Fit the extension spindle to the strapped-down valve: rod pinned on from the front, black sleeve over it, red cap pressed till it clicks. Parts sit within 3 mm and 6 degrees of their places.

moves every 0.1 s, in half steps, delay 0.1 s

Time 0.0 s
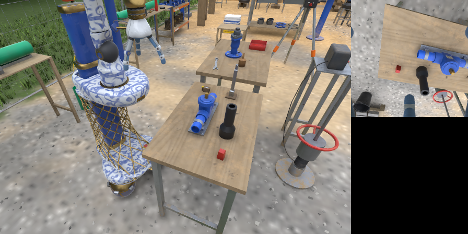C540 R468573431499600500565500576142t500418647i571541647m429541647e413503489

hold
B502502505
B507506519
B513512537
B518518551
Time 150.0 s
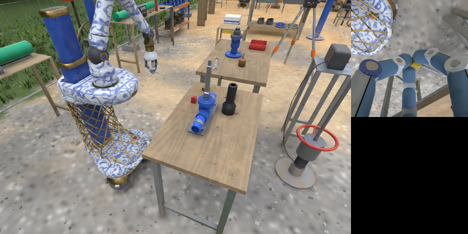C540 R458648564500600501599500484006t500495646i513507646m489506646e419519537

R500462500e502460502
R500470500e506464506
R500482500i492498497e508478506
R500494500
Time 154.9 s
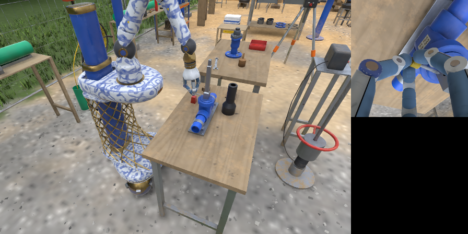C540 R523641479510599496592489463006t500495646i513507646m489506646e474512497

R504498500500502500500i491498496
Rt500502498
hold
hold
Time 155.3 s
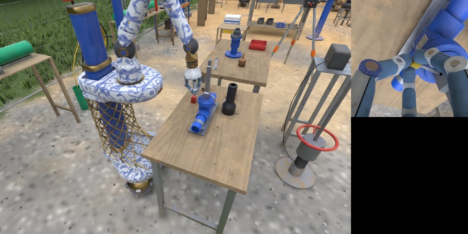C540 R524641479509600496592490462006t500495645i513507646m489506646e475512498

R500502500t500502499
R502502500
R504500498
R504500498
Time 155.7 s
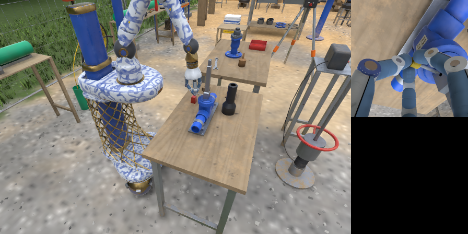C540 R524642479509600496592490462006t500495645i513507646m489506646e476513498

R504500498
R504500498
hold
hold
R500498500
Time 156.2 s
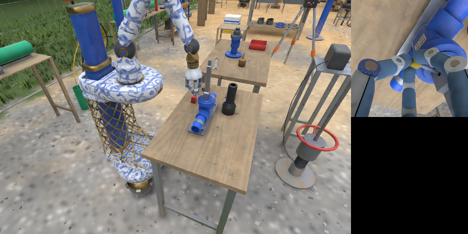C540 R525642478509600496592490462006t500495645i513507646m489505646e476513498

R496498502
R496498502
hold
hold
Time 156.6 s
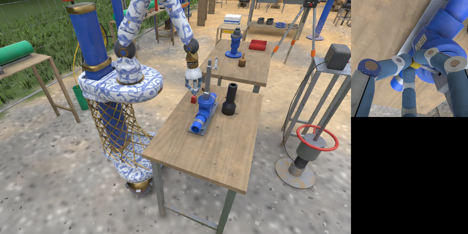C540 R525641479509600496592490462006t500495645i513507646m489505646e476513498

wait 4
R498498500
hold
hold
hold
R502500500
hold
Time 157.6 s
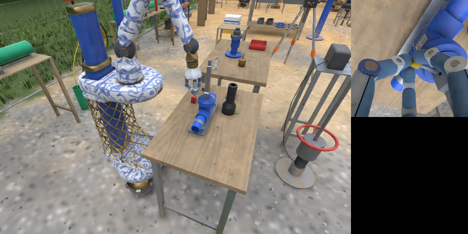C540 R524641479509600496592490462006t500495645i513507646m489505646e475513498

R502500498
R504500498
R504500498
hold
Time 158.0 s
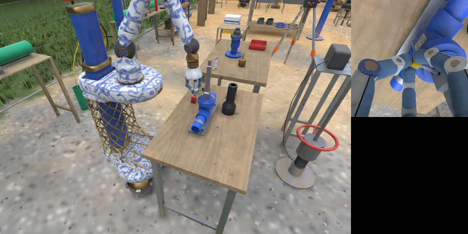C540 R525641478509600496592490462006t500495645i513507646m489505646e476513498

hold
R502500498
R504500498
R504498498
R504498500
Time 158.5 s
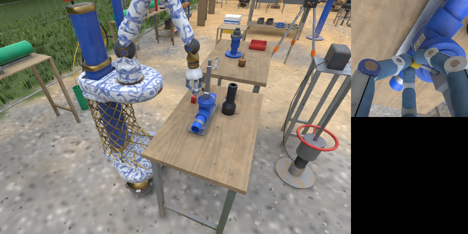C540 R526641478509600496592490462006t500495645i513507646m489505646e477513498

hold
hold
R500500498i491497496
hold
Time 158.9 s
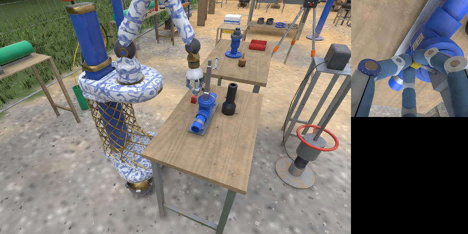C540 R526641478509600496592490462006t500495645i513507646m489505646e477513498

hold
R502500500
hold
R504500498
R504500496
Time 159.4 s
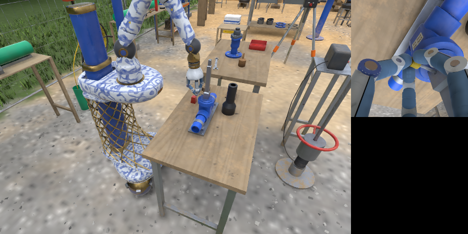C540 R527641478509600496592490462006t500495645i513506646m489505646e477513498

Rt500502500
R502498500
hold
R500500500t500502499
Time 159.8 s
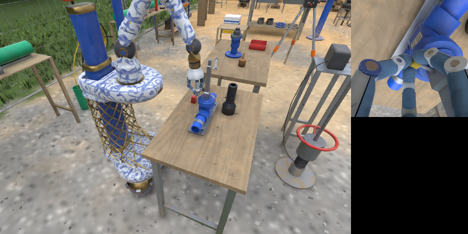C540 R527641478509600496592490462005t500495646i513506646m489506646e477514498

hold
R504500498500500498500
R510500495498500494500
R512500493493500486500
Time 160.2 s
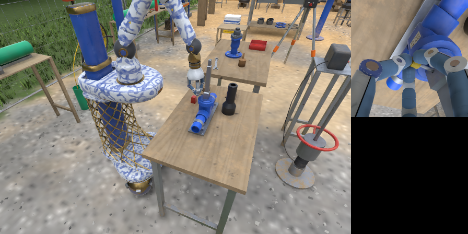C540 R529641477511599496592488462005t500495646i513506646m489506646e477514497

R512500493489500479500
R512500495489500477500
R512502495491500479500i491498496
R510502495495500488500
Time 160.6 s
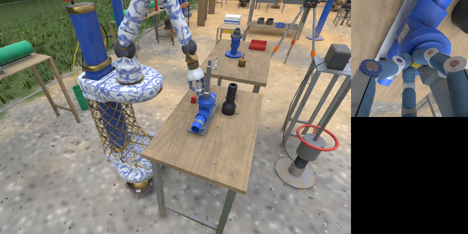C540 R532642475526596488589471463005t500495645i512506645m489505645e476513498

R508500496498500494500
R506502498
hold
hold
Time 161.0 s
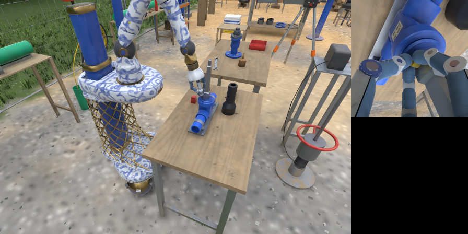C540 R533642475529595488588469464005t500495645i512506645m489505645e476513497

hold
R502500498t500501499i495499498m504499498
Rt500501500i499500500m501500500
R502502498t500499500i501500500m499500500
Rt500498500i501501500m499501500
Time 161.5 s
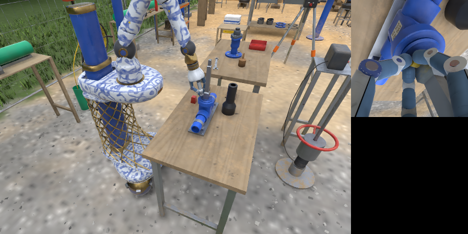C540 R533642475529595488588469464005t500495645i513506646m488505645e476513497

R500500500t500497500i502502500m498502500
R498496502t500497500i502502500m498502500
R492484504t500489500i506505500m494505500
R490476503t500489501i505504501m495504501
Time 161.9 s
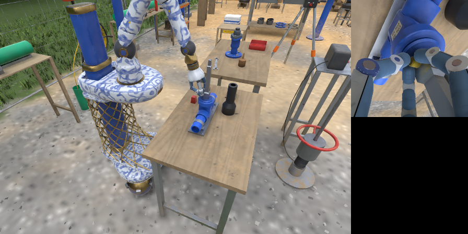C540 R533641475529595488588469464012t500491646i515508646m486507646e475512498

R490474505502500506500i503502501m497502501
R490474503503500512500i499500501m501500501
R490468505507500516500m501500500
R488462507509500519500i498499500e482492507
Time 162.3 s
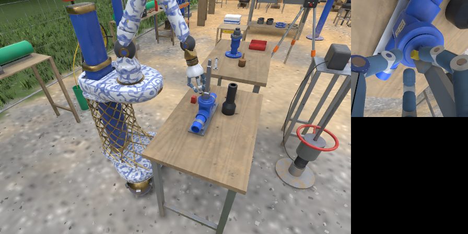C540 R530635476523597490589475463024t500481647i519511647m483510647e470510500

R488468505509500517500e488494507
R492478504505500512500e494498502
R496488502504500508500
hold
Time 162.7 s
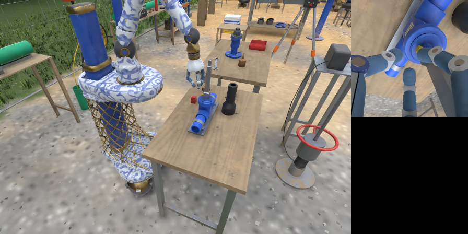C540 R528629477513599495592486462023t500481647i517510647m483510646e467509500

hold
hold
R500496526t500494500i505503500m495503500
R503492556500500502500t500488500i509505500m490506500
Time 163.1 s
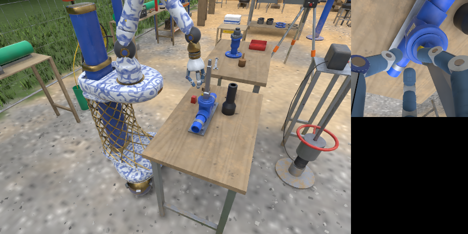C540 R528629478512599495592487462023t500481647i517510647m483510646e467509501

R515486577502500504500t500484500i514508500m486508500
R533484582502500504500t500483500i515509500m485509500
R558486566502500506500t500488500
R580486541504500506500i507504500
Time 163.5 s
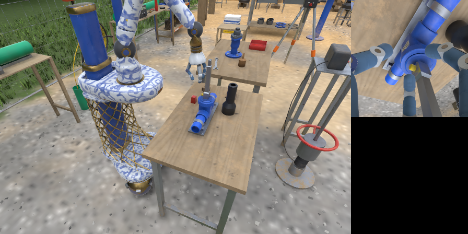C540 R533626494509600496592490462058t500462647i532518647m468519646e470510507

R594490510504500504500
R597494486504500504500
R598500468504500504500m499500500
R597504458
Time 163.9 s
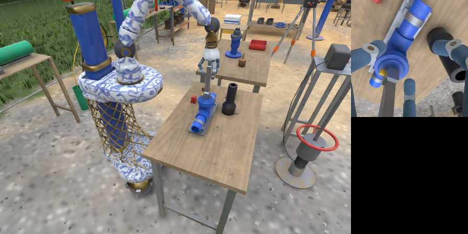C540 R554623495504600498592496461067t500458647i536521647m464521646e486520508

R591510449502500502500
R583516447502500502500
R567518456502498502500
R546514469
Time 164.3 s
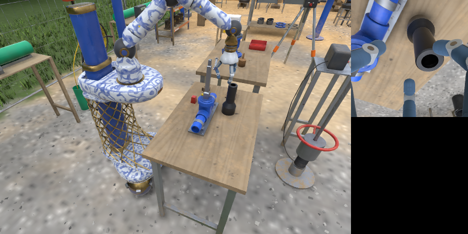C540 R573626485500600499592500462068t500458647i536521647m464521646e501534502

R523508481
hold
hold
R500498500500500500500
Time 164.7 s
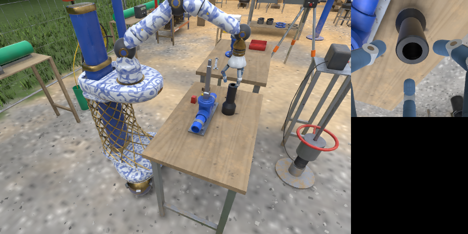C540 R578628482500600500593500462068t500458647i536521647m464521646e504537500

R500500500
hold
R500502500t500503500i497498500m502499500
R500518502t500505500i496497500m504498500
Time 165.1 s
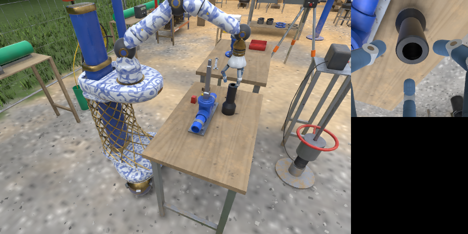C540 R578628482500600500593500462068t500458647i536521647m464521646e504537500

R500536504t500505500i495497500e510514509
R500550504t500505500i495497500m504498500
R502556502t500505500i495498500m504498500
R500546500t500505500i495498500m504498500
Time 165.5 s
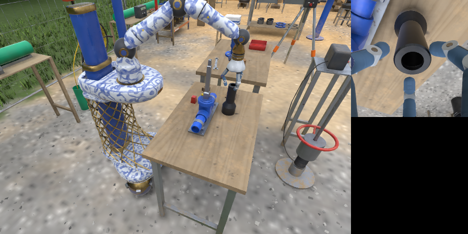C540 R578637483500600500592500462056t500464647i531518647m468519646e507542501

R498530500t500505500i495497500m504498500
R500514500t500505500i501500500m504498500
R500504500t500505500i502501500m504498500
Rt500501500m504498500
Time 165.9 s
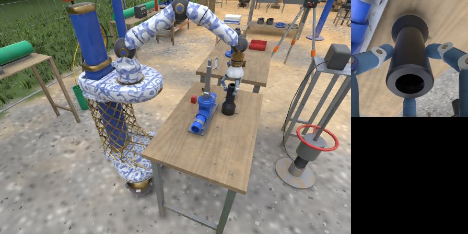C540 R578642483500600500593500462047t500470647i528516647m472516646e508543501

Rt500505498i492495498m506496498
Rt500516494i478487491m519488492
Rt500526488i467481482m529482483
Rt500528486i466481480m532481480
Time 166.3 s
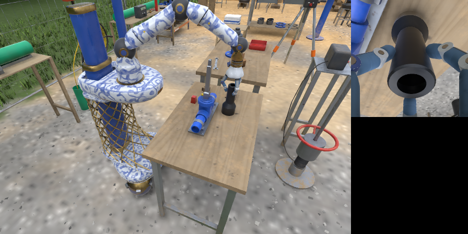C540 R578642483500600500593500462042t500472646i526515646m475515646e508543501

Ri467481480m532481480
hold
Rt500526487
R500494500
R500472500
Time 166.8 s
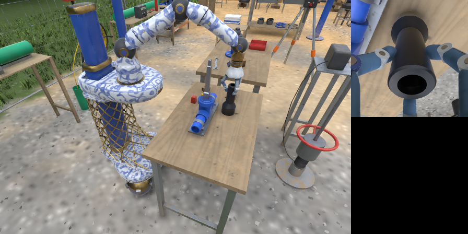C540 R578642483500600500593500462042t500473646i526516646m475515646e508543501

R498446500
R498422500
R498406500
R496398498
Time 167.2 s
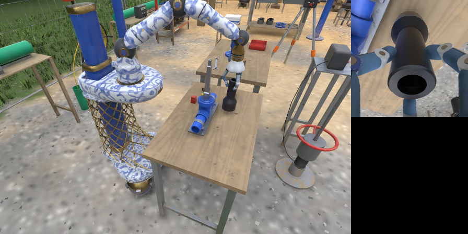C540 R578629483500600500593500462042t500473646i526516646m475515646e503537501

R494396498
R492398498
R490400497
R488398495
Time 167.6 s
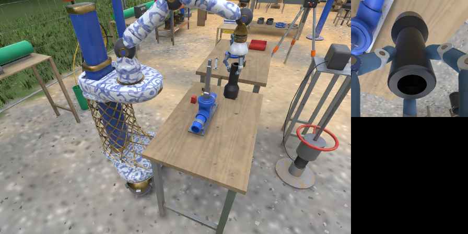C540 R576606482501600500592499462042t500473646i526516646m475515646e497530500

R486400495
R484400495
R480400493
R477402491i468480480m531480480
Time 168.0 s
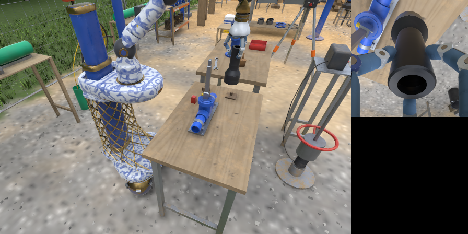C540 R573584481501600500592499462042t500473646i526516646m475515646e493525498

R473404490
R467408490
R461410486
R447418483
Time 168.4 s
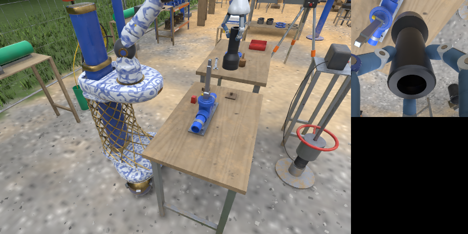C540 R567565479501600500592499462042t500473646i526515646m475515646e490523496

R435430480
R421448477500500502500
R415470473
R427488478
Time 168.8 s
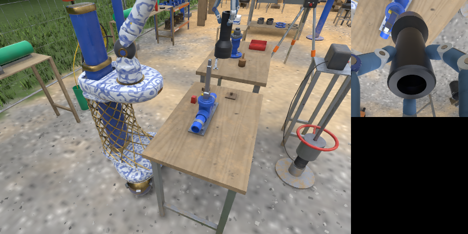C540 R551549474500600500592500462041t500473646i526515646m475515646e475512495

R447500485
R474502492
R492500498
hold
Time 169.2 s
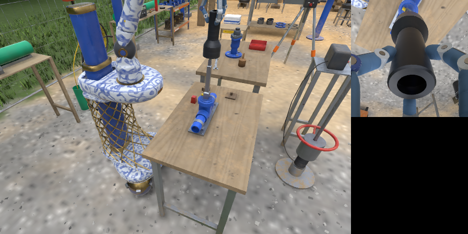C540 R541549471500600500592500462041t500473646i526515646m475515646e467509496

hold
R498522502
R494548504500500498500
R494568504
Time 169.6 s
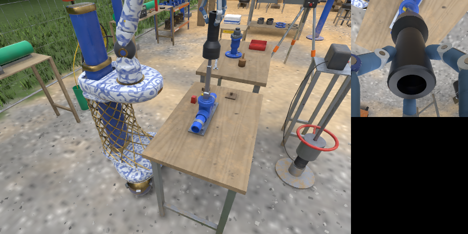C540 R541551471500600500592500462041t500473646i526515646m475515646e467508496

R496578502500500498500
R498572502e491496510
R498560500i468479480m531479480
R500552500
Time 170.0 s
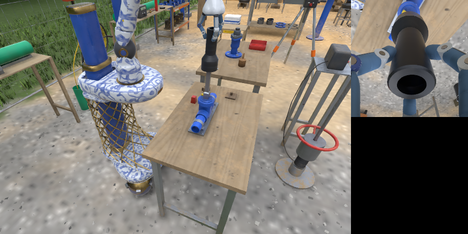C540 R540569472501600500593499462041t500473646i526515646m475515646e463507497

R500552500
R500560500
R500570500
R500582498
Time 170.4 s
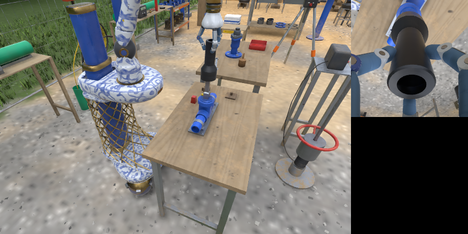C540 R540580472501600500593499462041t500473646i526515646m475515646e463507498

R500588498
R498580500
R498568500
R500554500
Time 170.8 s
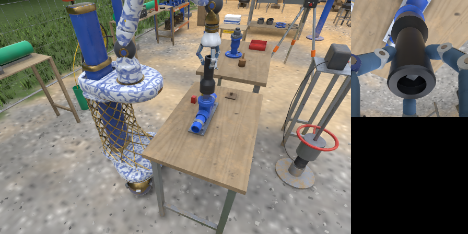C540 R540599472501600500593499462041t500473646i526515646m475515646e468509498

R500544500
R498532500
R500522500
R500512500
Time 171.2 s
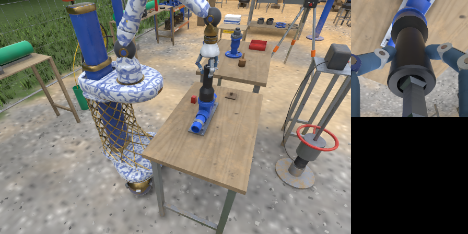C540 R540610472501600500593499462041t500473646i526515646m475515646e472511497

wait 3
R498502500t500513495i483489492m517488492
R498500500t500499500i499500500m501500500
Ri501500500m499500500
R500500500t500499500i501501500m499501500
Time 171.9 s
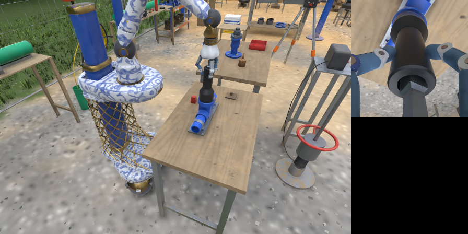C540 R540610472501600500593499462043t500472646i527516646m474515646e472511497

R500496500t500499500i501501500m499501500
R500488500t500498500i502501500m498501500
R500466500t500494500i504502500m496502500
R498444500i503501500
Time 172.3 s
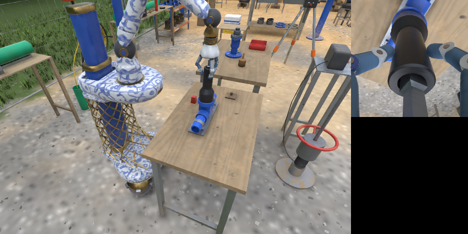C540 R540608472501600500593499462049t500469646i529517646m472517646e471510497

R494422502500502500500i501500500m498501500
R488408503
R471412508
R455430515
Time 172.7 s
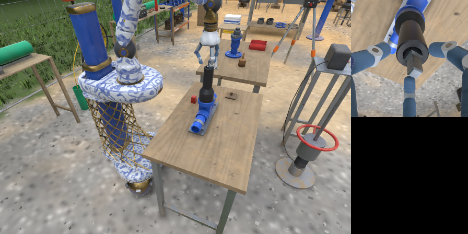C540 R538591472502600500592498461056t500464646i531518647m469518646e461506497

R440464528500502502500
R434498538
R439532546
R447558553502502502500
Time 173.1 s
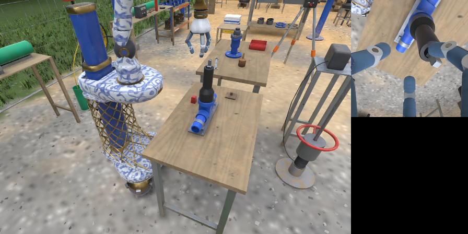C540 R525586479502600499592498460055t500464646i531518647m469518646e446503497

R463574554
R477584553
R489590547
R497592544500502500500
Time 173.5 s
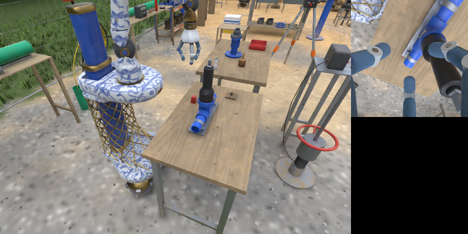C540 R517603491501600499592499460055t500464646i531518647m469518646e447503498

R504594538
R508594535502502500500
R514596533
R516596531e582530531
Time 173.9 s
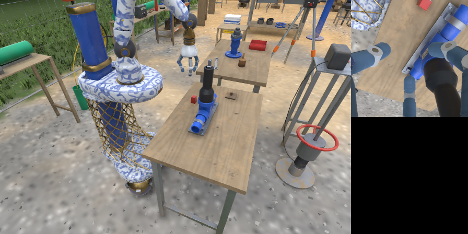C540 R518624499500600500591500458055t500464646i531518647m469518646e462507503

R518596529500502498500
R522596527
R525598524
R523592521
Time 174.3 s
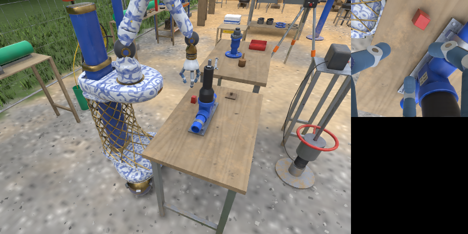C540 R522646506500600499590500457055t500464646i531518647m469518646e482517509

R519574517
R513554513502502500500
R508528506
R504508502500500498500
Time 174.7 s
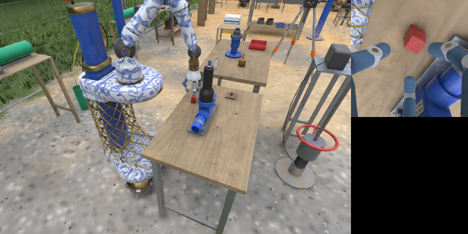C540 R526661509499600500590501456055t500464646i531518647m469518646e492525511

hold
hold
R500498498
hold
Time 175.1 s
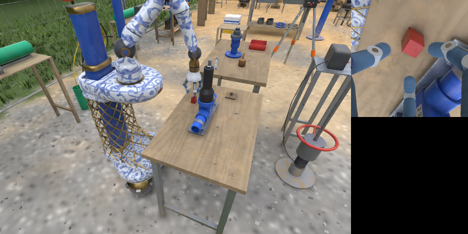C540 R526661509500600500590500457055t500464646i531518647m469518646e492525511

hold
R500498498
hold
hold
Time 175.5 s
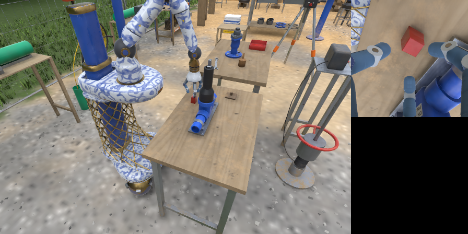C540 R526661509500600500590500457055t500464646i531518647m469518646e492525511

hold
R500510504t500504500i496498500m504498500
R502522506
R502532504t500504500i496498500
R500534502t500504500i496498500m503498500
